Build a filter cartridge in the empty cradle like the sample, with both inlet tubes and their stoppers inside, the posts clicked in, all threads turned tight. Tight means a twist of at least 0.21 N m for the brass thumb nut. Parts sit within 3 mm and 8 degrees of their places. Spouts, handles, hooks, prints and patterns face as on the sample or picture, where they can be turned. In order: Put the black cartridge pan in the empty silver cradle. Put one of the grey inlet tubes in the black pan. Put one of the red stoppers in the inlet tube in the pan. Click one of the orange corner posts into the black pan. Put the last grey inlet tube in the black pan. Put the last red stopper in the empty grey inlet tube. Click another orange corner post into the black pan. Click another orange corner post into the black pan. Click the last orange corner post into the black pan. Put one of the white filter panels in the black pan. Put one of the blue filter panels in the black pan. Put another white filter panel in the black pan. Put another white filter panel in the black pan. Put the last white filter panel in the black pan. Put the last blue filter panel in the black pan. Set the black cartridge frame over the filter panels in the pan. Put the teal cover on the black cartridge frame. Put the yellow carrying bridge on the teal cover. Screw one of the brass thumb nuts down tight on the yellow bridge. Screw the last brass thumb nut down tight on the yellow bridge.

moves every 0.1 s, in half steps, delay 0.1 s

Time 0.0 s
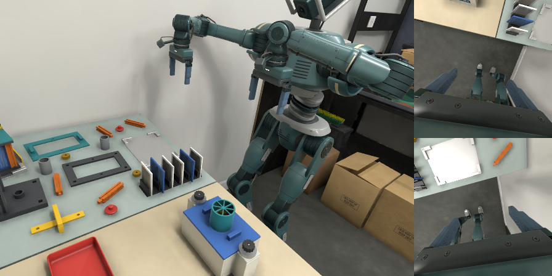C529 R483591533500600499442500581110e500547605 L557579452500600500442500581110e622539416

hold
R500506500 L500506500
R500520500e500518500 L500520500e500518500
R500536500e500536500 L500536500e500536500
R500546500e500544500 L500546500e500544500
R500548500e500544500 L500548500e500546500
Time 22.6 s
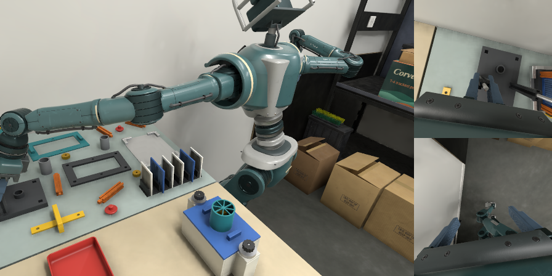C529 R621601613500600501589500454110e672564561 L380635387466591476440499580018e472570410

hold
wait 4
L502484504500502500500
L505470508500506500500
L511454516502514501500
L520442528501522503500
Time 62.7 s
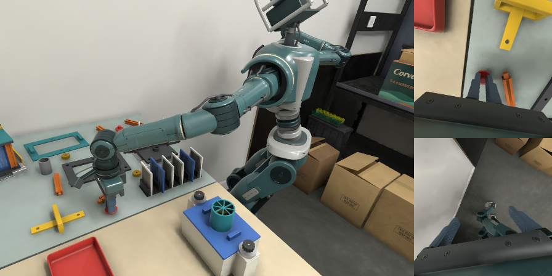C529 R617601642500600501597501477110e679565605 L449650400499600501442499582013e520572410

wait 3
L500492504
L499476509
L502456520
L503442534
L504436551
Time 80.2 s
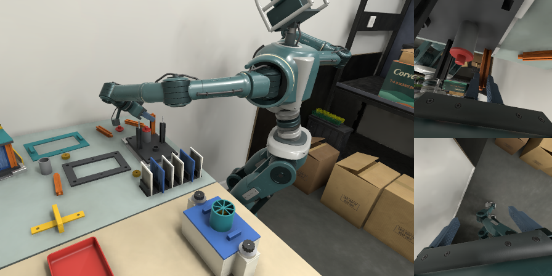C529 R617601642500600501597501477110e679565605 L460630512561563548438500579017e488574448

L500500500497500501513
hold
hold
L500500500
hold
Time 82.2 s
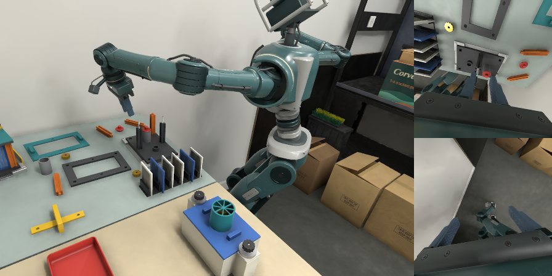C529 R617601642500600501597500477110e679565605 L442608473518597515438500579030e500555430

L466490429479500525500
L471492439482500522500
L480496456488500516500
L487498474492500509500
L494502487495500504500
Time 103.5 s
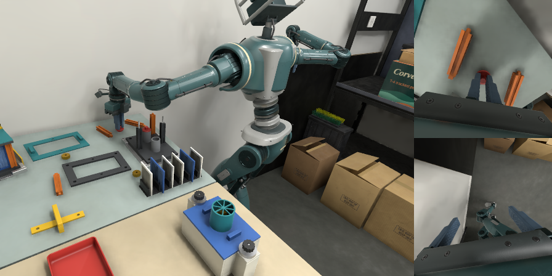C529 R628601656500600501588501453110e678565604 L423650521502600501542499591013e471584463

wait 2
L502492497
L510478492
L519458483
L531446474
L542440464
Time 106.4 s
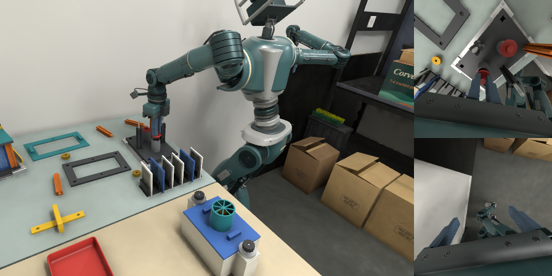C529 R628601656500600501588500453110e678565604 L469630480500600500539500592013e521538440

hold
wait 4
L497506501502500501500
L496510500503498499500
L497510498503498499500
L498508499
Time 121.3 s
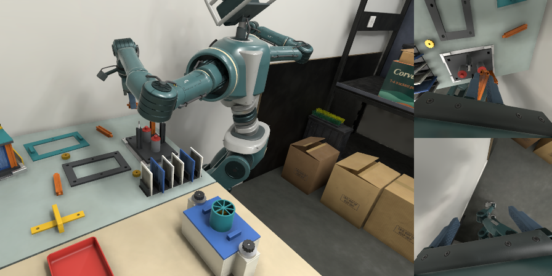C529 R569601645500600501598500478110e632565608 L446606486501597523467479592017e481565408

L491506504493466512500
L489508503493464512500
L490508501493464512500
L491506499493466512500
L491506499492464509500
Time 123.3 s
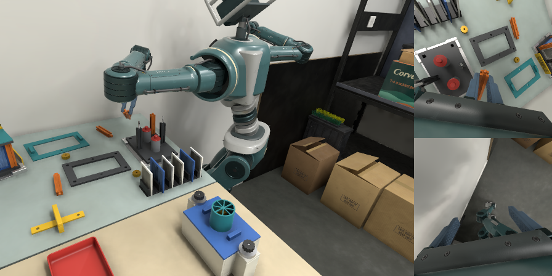C529 R569601645500600501598500478110e632565607 L440614485487589457401484497017e450564434

L503508499486464496500e483474529
L502506501487466495500e484472530
L502506501490468494500e488472528
L502504501495480497500
hold
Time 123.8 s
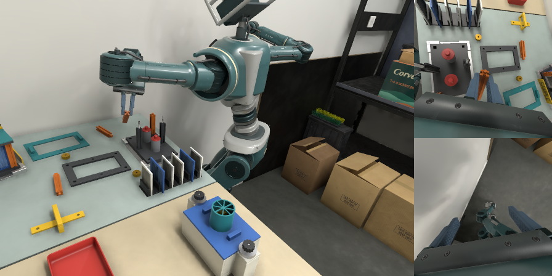C529 R569601645500600501598500478110e632565607 L440615485506584445406486468017e446557441

L500500500
hold
L500500500498498499500
L502502501495486497500e495486516
L502506501490472494500e493470524
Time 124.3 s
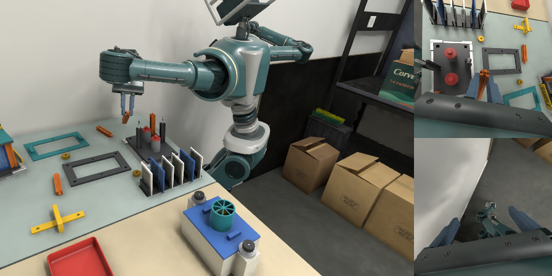C529 R569601645500600501598501478110e632565607 L441616485510583444408486463017e446556442

L502506504489466491500e493466528
L502506504489464491500e493472528
L502506504491464492500
L504506505492466490500
L504506505493466489500
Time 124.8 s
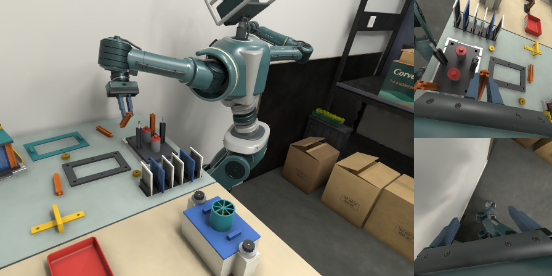C529 R569601645500600501598500478110e632565607 L441617486536575444424488436017e444552449

L504506505493466489500
L503506506493464489500
L503506506493464489500e495508509
L501506505494466487500
L502506508495466485500
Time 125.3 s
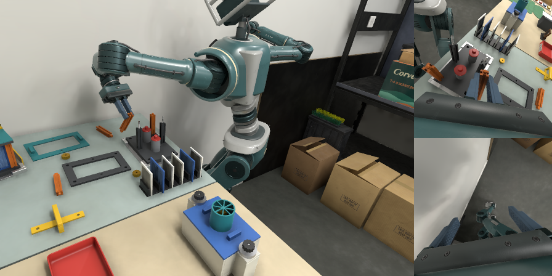C529 R569601645500600501598500478110e632565607 L442619488561566456449491415017e442555450

L502506508496466486500
L502504508498464487500
L502504508498464487500
L501506510498466487500
L500506512499466486500
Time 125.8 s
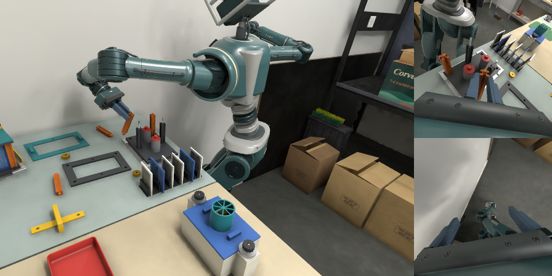C529 R569601645500600501598501478110e632565607 L443620491580556479479493403017e442560448

L500506512501464487500
L498506511501464487500
L498504511503466488500
L498506511504466486500
L498506511505464487500
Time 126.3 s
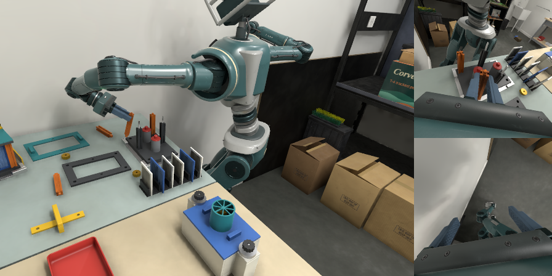C529 R569601645500600501598500478110e632565607 L442622494589545509512496401017e444565443

L498506511505464487500
L496504511507466488500
L496504511507466488500
L496506511506466490500
L495506509508466491500
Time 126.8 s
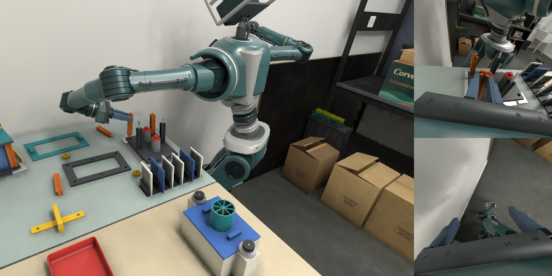C529 R569601645500600501598500478110e632565607 L441624497585533541543499410017e448569436

L495504509508468491500
L496504507507476492500
L498504503505484496500
L499502502
hold
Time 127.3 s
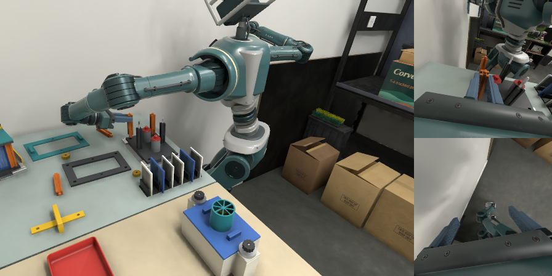C529 R569601645500600501598500478110e632565607 L440625498577526558560500420017e452572431

hold
hold
hold
L502500501
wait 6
L501500498500496500500
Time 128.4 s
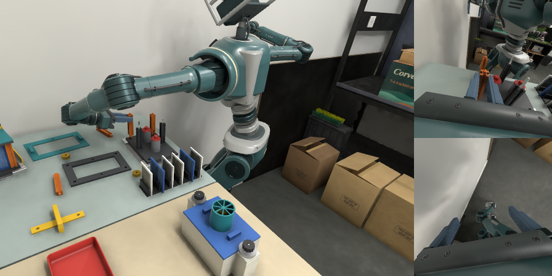C529 R569601645500600501598500478110e632565607 L440625499577526558560500420017e452572431

L502502497500492500500
L501504498
L500504500
L500504500
L500504500
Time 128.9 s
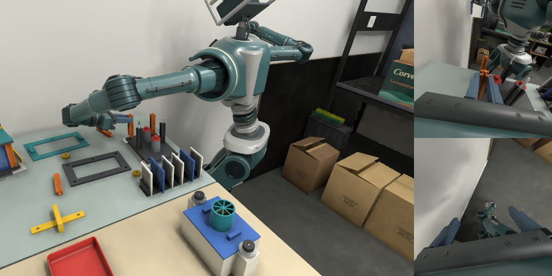C529 R569601645500600501598500478110e632565607 L441625498575526561563500422017e453572429

L500506500
L500508500
L500508500
L500510500
hold
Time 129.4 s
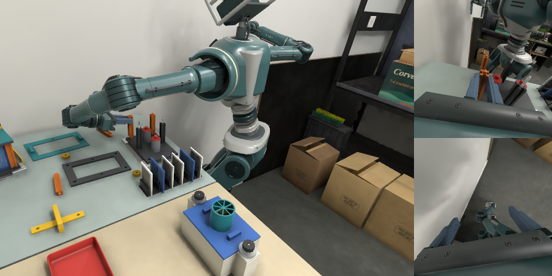C529 R569601645500600501598501478110e632565607 L441626498575525561563500422017e453572430

hold
L500506500
L501504498
L503502499
hold
L502502501
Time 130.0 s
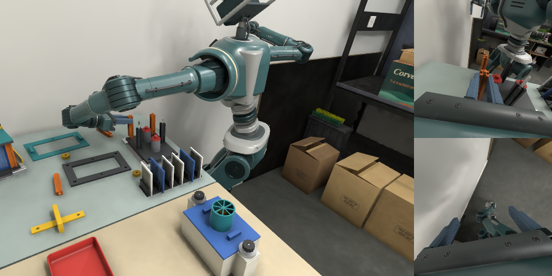C529 R569601645500600501597501478110e632565607 L441626498575526561563501422017e453572429

hold
L499502502
hold
hold
L498502499
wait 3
L501504498
L501508498
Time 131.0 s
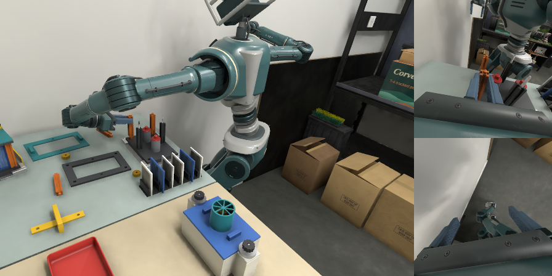C529 R569601645500600501598500478110e632565607 L441626498575525561563500422017e453572430

L500510500
L500512500
hold
hold
L502506501
L502500501
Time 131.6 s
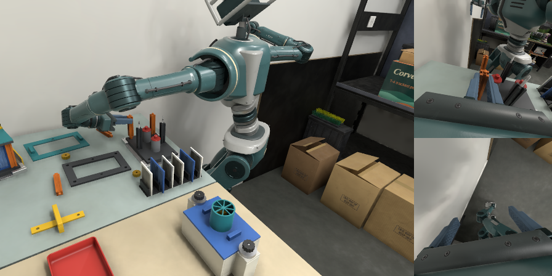C529 R569601645500600501598501478110e632565607 L440626498576525561563500422017e453573430

L500494500
L500488500
hold
L500500500
L500504500
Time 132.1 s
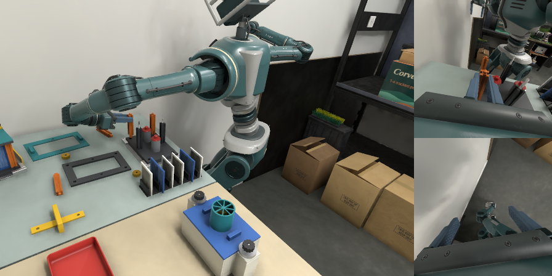C529 R569601645500600501597501478110e632565607 L441625498575526561563500422017e454572429

hold
hold
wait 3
L498502499500498500500
L497506498
L497508498
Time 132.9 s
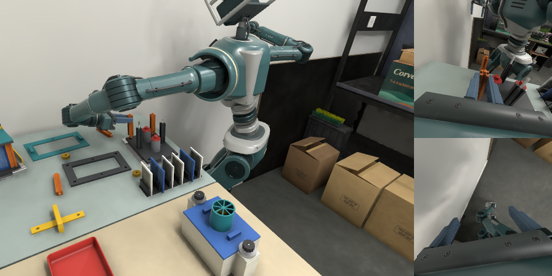C529 R569601645500600501598500478110e632565607 L440626498575526561563500423017e454572429

L498508499
L500506500
L502506501500498500500
L500504500
L500502500
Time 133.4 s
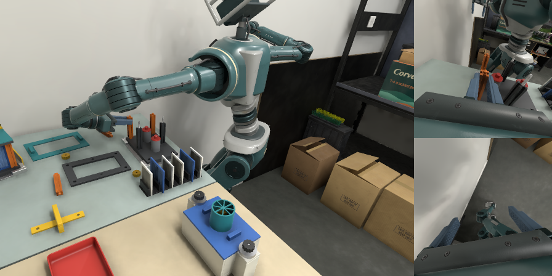C529 R569601645500600501598500478110e632565607 L440627498574526562564500423017e454573429

hold
hold
L500506500
L500512500
L500516500
L500516500
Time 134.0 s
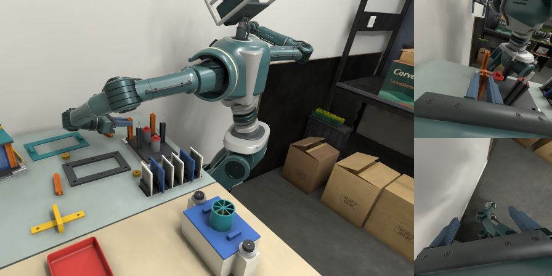C529 R569601645500600501598501478110e632565607 L440629498574525562564500423017e453574430

L500522500
L500524500
L500526500497500501500
hold
hold
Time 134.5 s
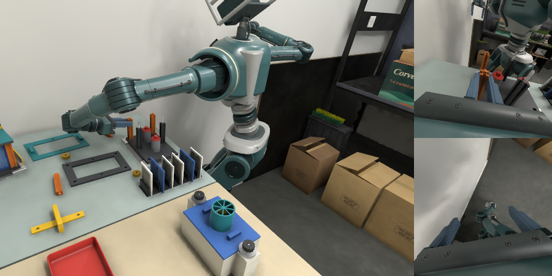C529 R570601645500600501598501478110e632565607 L440629498575522562563500423017e452575431

L500514500
L500504500
hold
L498502499496498502513
hold
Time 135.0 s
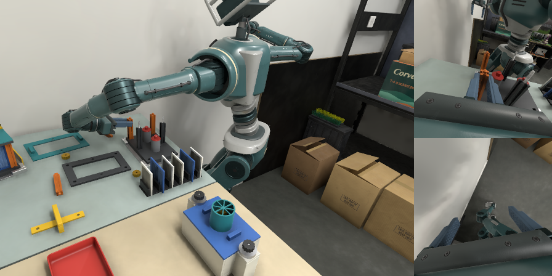C529 R569601645500600501597501478110e632565607 L440629498575524562564500423022e453574430

L500500500498500503500
hold
hold
hold
L500486500e502486497
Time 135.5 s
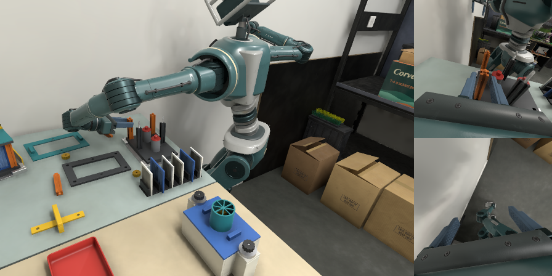C529 R569601645500600501598500478110e632565607 L440629498574526562564500423030e453574430

L498472499
L499464495498502503500
L498464487496506507500
L495474476493514512500
L493488465488520516500
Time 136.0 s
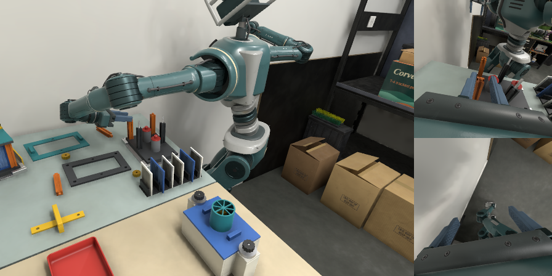C529 R569601645500600501598500478110e632565608 L440621495576532557560501420030e455569428

L489500456486522520500
L487508451486524524506
L488512449487526525500
L488512449489526526500
L487512448489524526500
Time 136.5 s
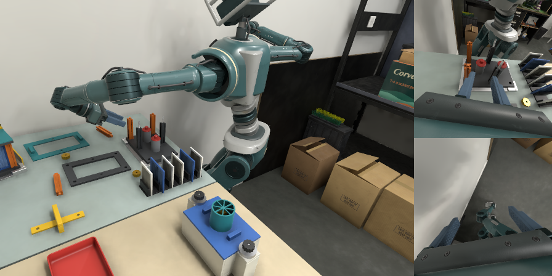C529 R569601645500600501598500478110e632565608 L436623482576555534540501408036e456566427

L486512450489524526500
L486512450491524527500
L485512451493524528500e512486488
L485514451494526529500
L484512453495526527500
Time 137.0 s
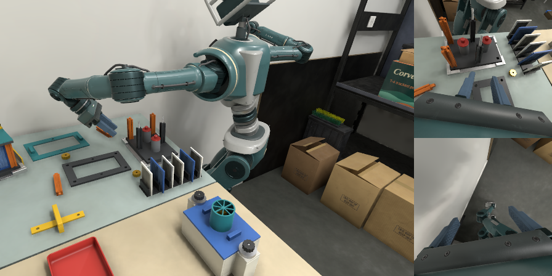C529 R569601645500600501598500478110e632565607 L432626468564576512517501402036e459563423

L484512453495524527500
L484512453497524528500
L482512452499524530500
L481512454502524529500
L480512456502524529500
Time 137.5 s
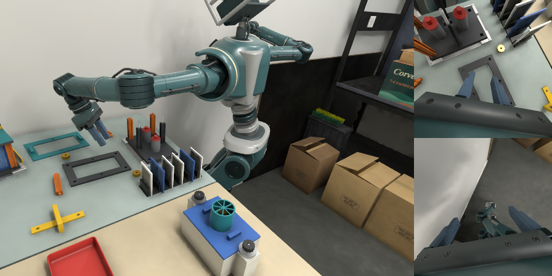C529 R569601645500600501598500478110e632565607 L428629454542591498493501400036e467564416

L482512457503524527500
L482510457504524528500
L482510457507524527500
L482510457507524527500
L480510458507524527500
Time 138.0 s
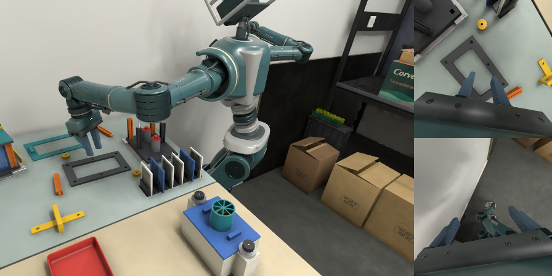C529 R569601645500600501598500478110e632565607 L422632442516599496470501404036e480569409

L482510459510524527500
L482510459513524526500e552530482
L482510459513524526500
L481510461513524526500
L483510462514524524500
